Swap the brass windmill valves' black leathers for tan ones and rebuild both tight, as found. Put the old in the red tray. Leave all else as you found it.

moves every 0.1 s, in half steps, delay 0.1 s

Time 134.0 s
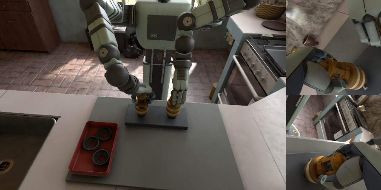C543 R500620372500600500579500561037t512515604i518566606m503564605r489562602e457543419 L532614370500600499504501600039t513484604i517431605m503434606r490438602e590534414

R500498504500496500500t501508499i499494499m501499499 Lt500494499i500505500m500502499
R500498504500506500500t501510498i499491499m500498499 L500498504500506500500t501487497i500509499m500504498
R500498504500544500500i500493499m500497499 L501498503500544500500t501489498i500507500m500504499
R500498504500584500500t501511498i500492499m500496500r500498500 L503498503500584500500t501489498i500507499m501506499r500501500
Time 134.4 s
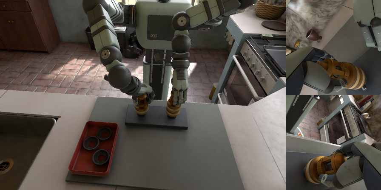C543 R500620372501600500579500562035t512517604i518564605m503563605r489560602e459544418 L532615370500600500502500600035t513482604i517434605m503434605r490439602e586533414

R500498504500606500500t502513498i500491499 L505498504500606500500t501488498
R502496505500610500500t502516497i499489498m500495499e419486544 L505498504500610500500t501486497i500508499m501506499
R500496506500612500500t503517496 L504498502500614500500t501485497i500510499m500507499
R500498506500614500500 L504498502500616500500e539542495
